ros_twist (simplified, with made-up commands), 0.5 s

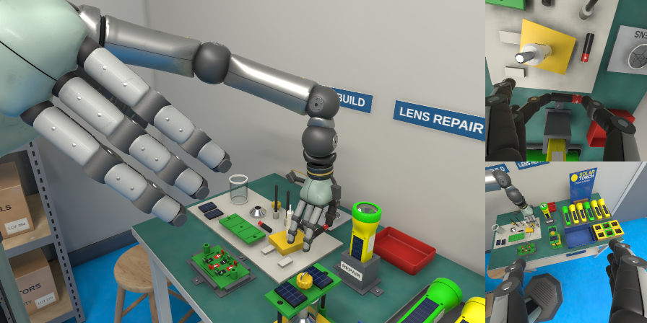R 457 -205 485, 53 43 -73, 60 -80 -3, 126, tips 0 -75 145, 23 74 147, 0 74 147, -23 74 147. L 643 291 79, 8 3 -100, 65 76 7, 46, tips 0 33 145, 23 -83 142, 0 -30 146, -23 -82 143. Base. Camera 569 -463 587, -14 90 -41, 99 14 -2

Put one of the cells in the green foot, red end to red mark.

right_twist: {linear: {x: 0.000, y: 0.001, z: 0.000}, angular: {x: 0.00, y: 0.00, z: 0.00}}
right_gripper: {position: 0.126}
right_thumb: {thumb_x: 0.000, thumb_y: 0.000, thumb_z: 0.000}
right_index: {index_x: 0.000, index_y: 0.000, index_z: 0.000}
right_middle: {middle_x: 0.000, middle_y: 0.000, middle_z: 0.000}
right_ring: {ring_x: 0.000, ring_y: 0.000, ring_z: 0.000}
left_twist: {linear: {x: -0.084, y: -0.020, z: 0.107}, angular: {x: -0.06, y: -0.53, z: -0.05}}
left_gripper: {position: 0.031}
left_thumb: {thumb_x: 0.000, thumb_y: 0.000, thumb_z: 0.000}
left_index: {index_x: 0.000, index_y: 0.000, index_z: 0.000}
left_middle: {middle_x: 0.000, middle_y: 0.000, middle_z: 0.000}
left_ring: {ring_x: 0.000, ring_y: 0.000, ring_z: 0.000}
cmd_vel: {linear: {x: 0.000, y: 0.000}, angular: {z: 0.000}}
